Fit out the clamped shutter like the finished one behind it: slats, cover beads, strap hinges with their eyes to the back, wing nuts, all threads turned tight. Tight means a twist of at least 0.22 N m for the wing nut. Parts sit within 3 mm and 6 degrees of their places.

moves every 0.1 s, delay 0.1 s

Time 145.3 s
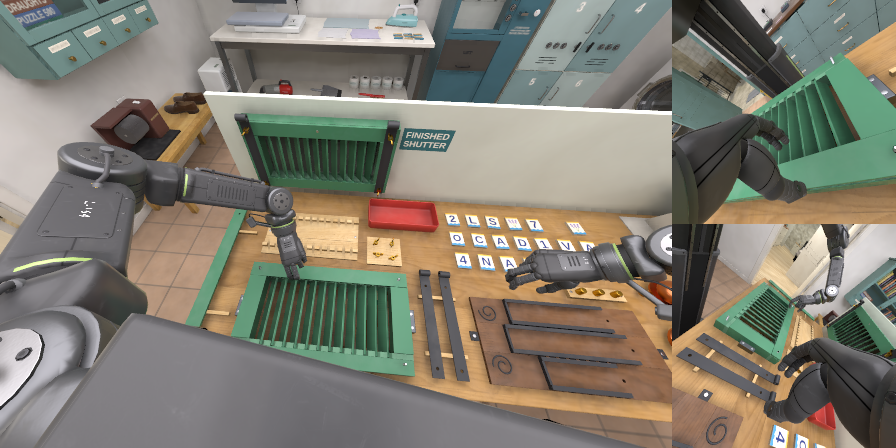C554 R596612289500600500403500526041t513513604i520566605m505566605r492534556l482533550e625549215 L463647317503600502467500594051t512493605i520429605m505429605r492466556l482467549e406559312

L456499502499478500500
L457500502499477500500
L456500502500477501500e470493472
L457500502500478501500
L457499502500478501500
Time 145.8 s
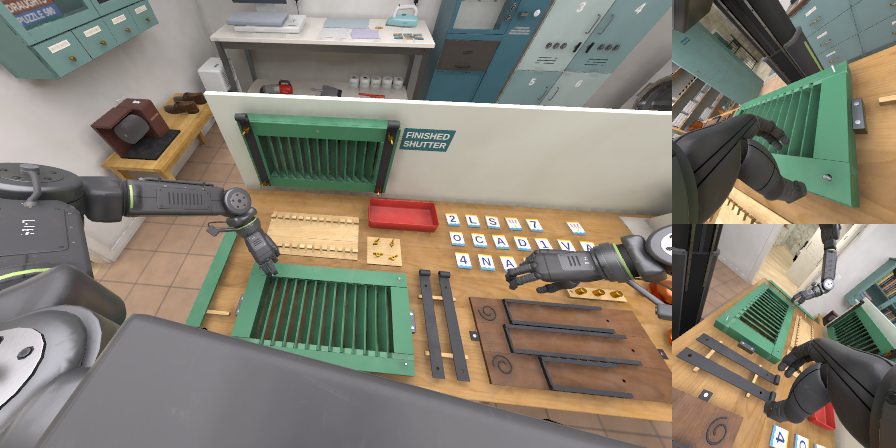C554 R596612289500600500403500526041t513513604i520566605m505566605r492534556l482533550e625549215 L444647318502600502437500577051t512493605i520429605m505429605r492466556l482467550e390558299

L457500502499478500500
L457500502499478500500
L457500503499478501500
L457500502499478501500
L457499502500478501500
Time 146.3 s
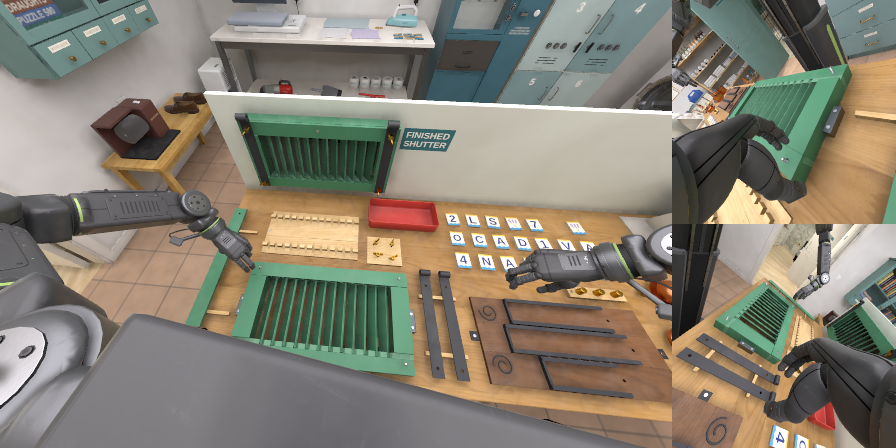C554 R596612289500600500403500526041t513513604i520566605m505566605r492534556l482533550e625549215 L425647320502600501415501552051t512493605i520429605m505429605r492466556l482467550e380556286

L457500502500478501500
L457500502500478501500
L458501503499478500500
L462510502499480500500
L468520501500483501500
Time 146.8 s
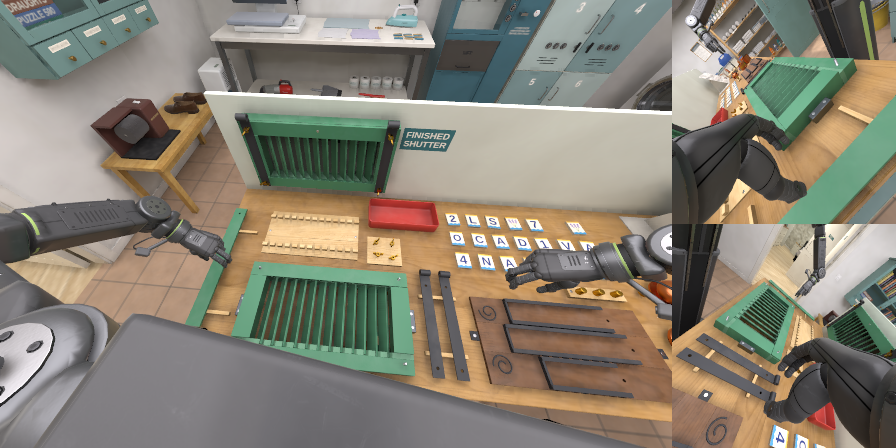C554 R596612289500600500403500526041t513513604i520566605m505566605r492534556l482533550e625549215 L407647321501600500402501521051t512493605i520429605m505429605r492466556l482467550e375554276

L480529500500490501500
L490531500
L497523500
L500512499
hold
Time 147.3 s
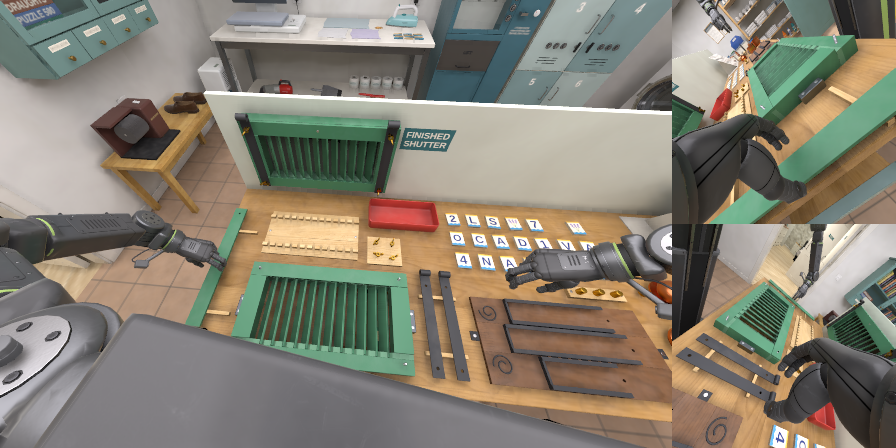C554 R596612289500600500403500526041t513513604i520566605m505566605r492534556l482533550e625549215 L400658322501600499400501509051t512493605i520429605m505429605r492466556l482467550e377558279

hold
hold
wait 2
L501499500
hold
hold
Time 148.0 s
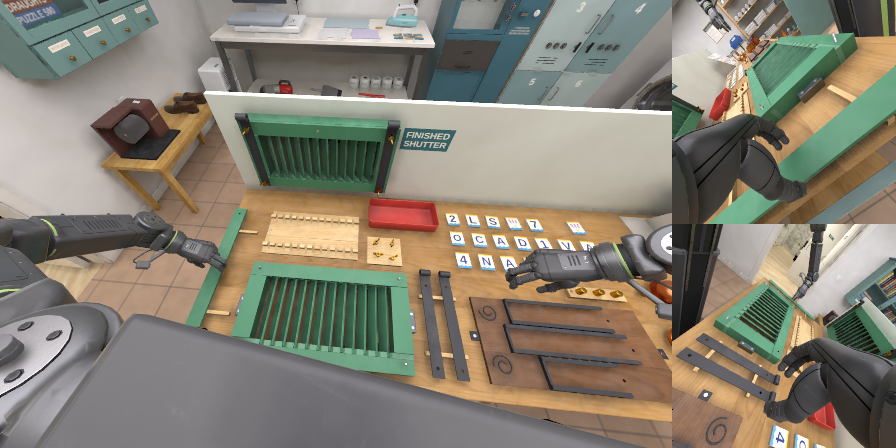C554 R596612289500600500403500526041t513513604i520566605m505566605r492534556l482533550e625549215 L400659322500600500400500509051t512493605i520429605m505429605r492466556l482467550e377559280

hold
L500505499500499500500
L500511499
L500516499
L500515500
L500510499
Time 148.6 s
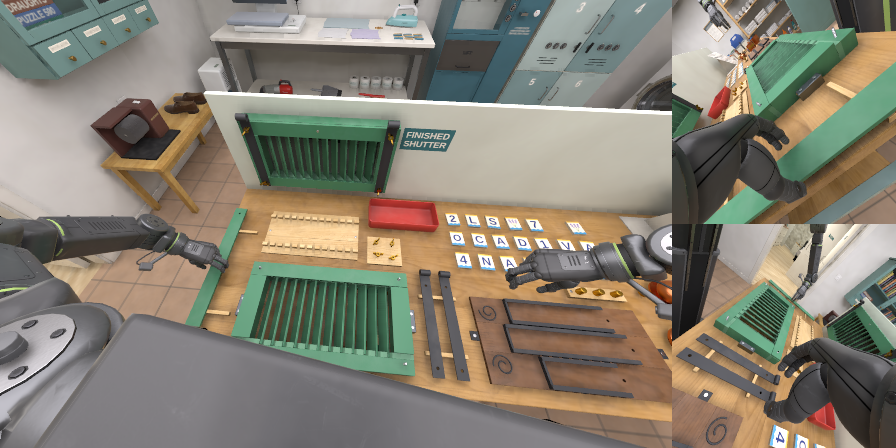C554 R596612289500600500403500526041t513513604i520566605m505566605r492534556l482533550e625549215 L400662322500600500400500508051t512493605i520429605m505429605r492466556l482467550e378560281

hold
hold
hold
Lt500497500i500504500m500503500
Lt500495500i500506500m500505500
hold
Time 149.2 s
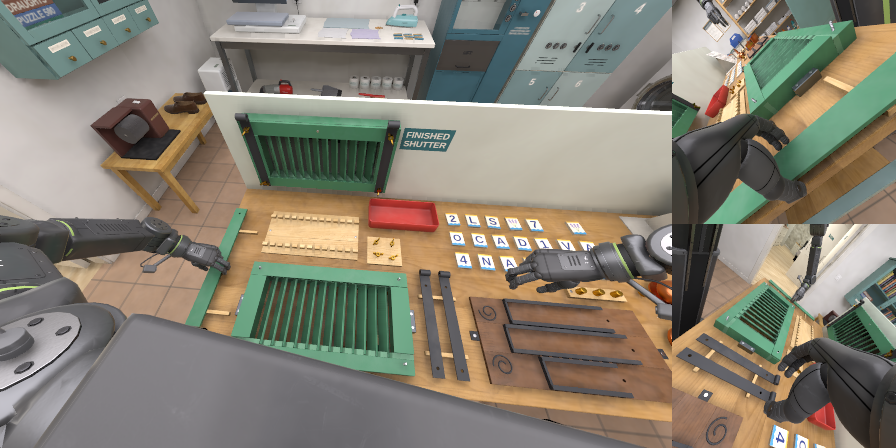C554 R596612289500600500403500526041t513513604i520566605m505566605r492534556l482533550e625549215 L400664322500600500400500508051t512493605i520429605m505429605r492466556l482467550e379562283

Lt500495500i500505500m500505500
Lt500496500i500505500m500505500
Lt500501500i499500500m500505500
Lt500498500i499501500m500501500
Lt501491499i499503500m500502499r500500499l500500499
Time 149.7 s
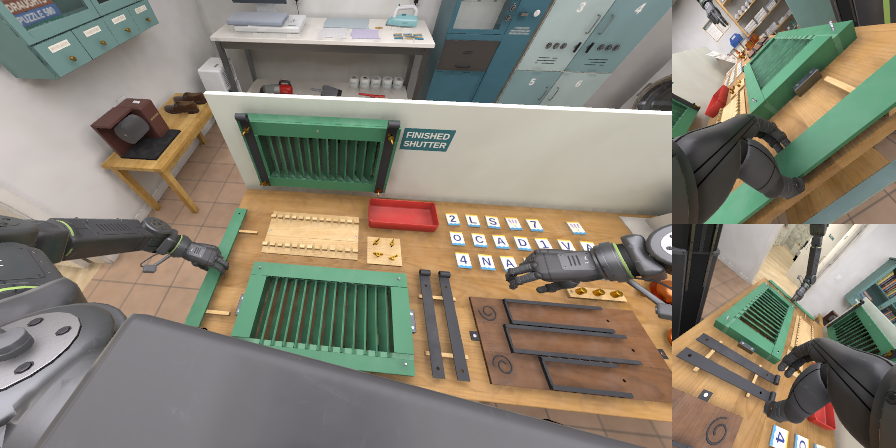C554 R596612289500600500403500526041t513513604i520566605m505566605r492534556l482533550e625549215 L400664322500600500400500508041t512489605i520435605m505436605r492466556l482467550e379562283

Lt501484497i500506499m500504498r500500497l501500498
Lt501484497i500507499m500506498
Lt501484497i500509498m500508498l501500498
Li499509499r500500498l501500498
Lr500500498
Lr500500498l500500498
